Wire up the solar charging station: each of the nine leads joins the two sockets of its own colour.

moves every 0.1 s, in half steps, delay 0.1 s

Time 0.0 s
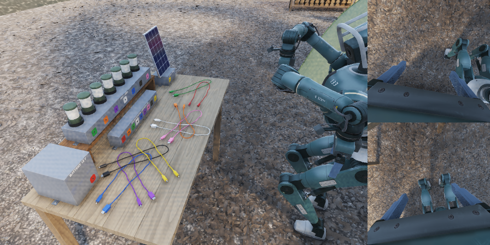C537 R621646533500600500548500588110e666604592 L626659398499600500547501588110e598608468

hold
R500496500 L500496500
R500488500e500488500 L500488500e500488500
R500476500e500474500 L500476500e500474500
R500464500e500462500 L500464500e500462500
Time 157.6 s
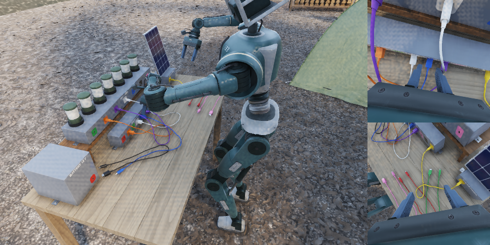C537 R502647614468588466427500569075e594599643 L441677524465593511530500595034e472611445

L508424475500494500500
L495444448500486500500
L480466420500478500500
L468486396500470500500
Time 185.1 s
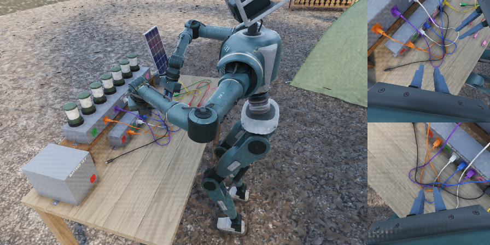C537 R472662509470593476438500578022e511594591 L455647467493588547599500513025e511602389

B500515500
B500519500
B500523499
B500526499
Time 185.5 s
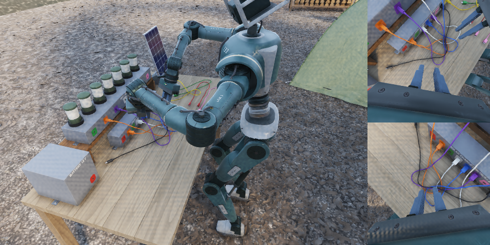C537 R470662503470593477438500578022e509594584 L453647461493588547599500513025e509602382

B500529499
B500532500
B500535500
B500537500
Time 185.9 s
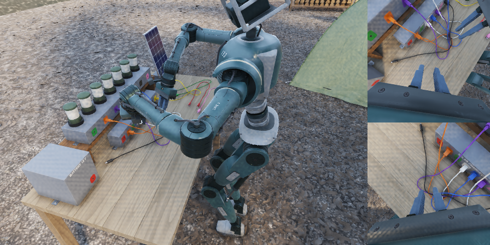C537 R466662491470593477438500578022e505594572 L449647450494588547599501513025e505602369

B500538499
B500539499
B500539499
B500540500
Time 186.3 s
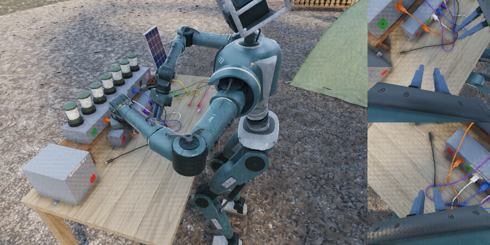C537 R461662476470593477438500578022e500594557 L444647435494588547599500513025e499602354

B500540500
B500539499
B500537499
B500535499
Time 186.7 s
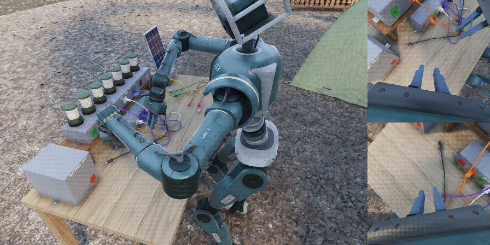C537 R456662461470593477438500579022e495594541 L439647419494588547599500512025e494602339

B500533500
B500530500
B500527500
B500524499
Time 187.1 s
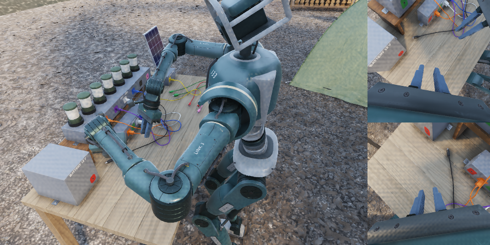C537 R452662448470593477438500579022e491594529 L434647406494588547599500512025e490602327

B500520499
B500516500
B500512500
B500508500
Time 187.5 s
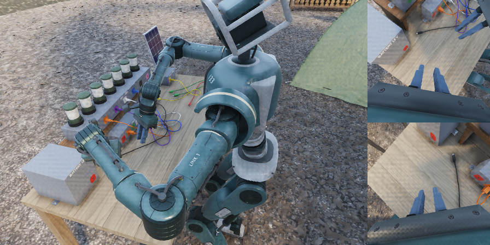C537 R449662441470593477438500579022e489594522 L432647399494588547599500512025e488602320

hold
hold
hold
R489502503
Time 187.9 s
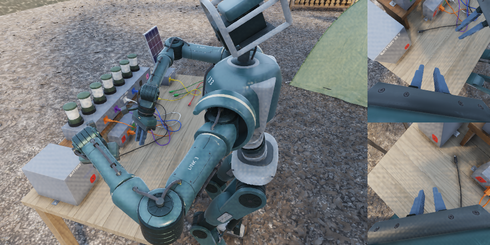C537 R449662440470593477438500579022e488594522 L431647398494588547599500512025e487602319

R474506507
R448510514
R422514521
R401520526
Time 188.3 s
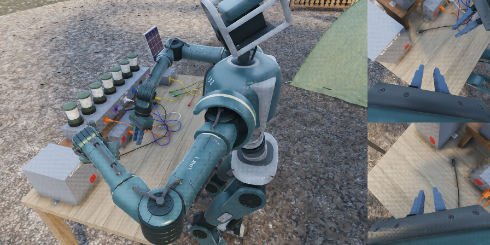C537 R441663442470593477438500579022e488597521 L431647398494588547599501512025e487602319

R393526528500498500500e491532473
R401538526e490536463
R417550522e490546459
R435564516499500502500e493550461
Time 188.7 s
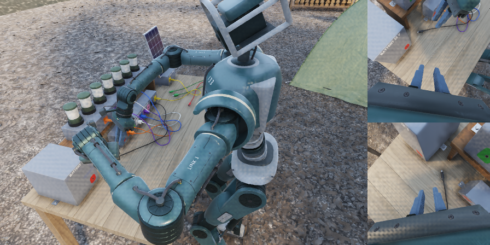C537 R421670448471593477438500578022e486605514 L431646398494588547599501512025e487602319

R451572513
R463566510
R473556509
R482536504
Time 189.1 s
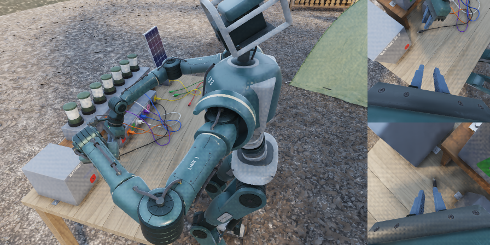C537 R411684450471593477437500578022e485615506 L431647398494588547599501512025e487603319

R490520502
R496508500
hold
hold
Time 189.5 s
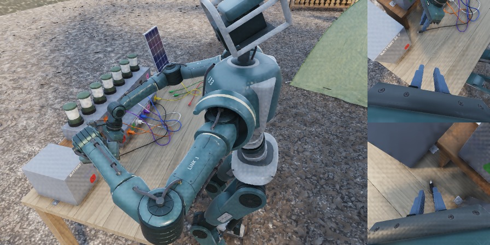C537 R409688451471593477438500578022e486617504 L431647398494588547599500512025e487603319

hold
hold
R497504501500502500500
R495512502
R495526502500504500500
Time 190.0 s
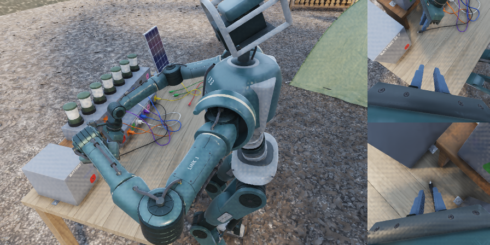C537 R409689451471593477438500579022e486618503 L431647398494588547599500512025e487603319

R492536503502506501500
R495542502502506501500
R495540502
R498534499500502500500
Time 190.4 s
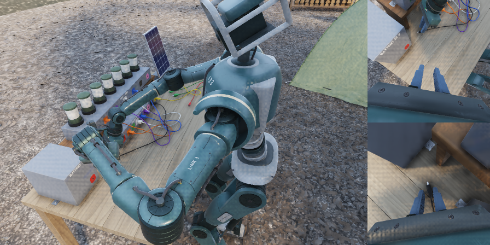C537 R408697452470593479441499581022e487623499 L431647398494588547599500512025e487603319

R500526500
R500516500
R499508502
hold
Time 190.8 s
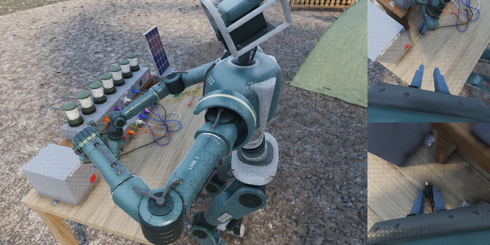C537 R408700452469593479441499581021e487625497 L432646398494588547599501512025e487602319

hold
R500508500500500500479
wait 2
R499508502
hold
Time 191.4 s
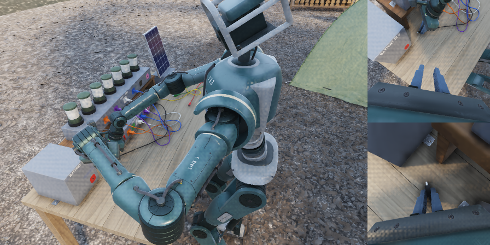C537 R408700451469593479441499581012e487625497 L432647398494588547599501512025e487603319

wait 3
R499502502
R500494500
R503472499
R508448497e491460531
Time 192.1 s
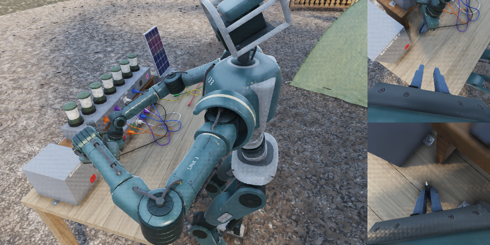C537 R408698451469593479441499581012e487624499 L431647398494588547599500512025e487603319

R513424496e490444542
R518412496e492438546
R523404494e497438546
R528404494e500436540
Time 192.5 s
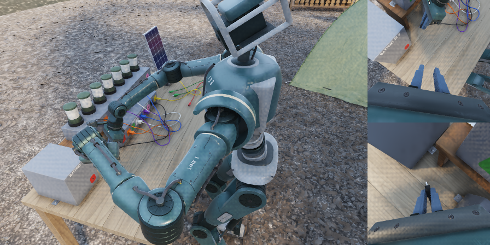C537 R411681450469593479441499581012e485612508 L431647398494588547599500512025e487602319

R540412496500502500500
R553422498
R570432500501504498500
R580440503501506498500
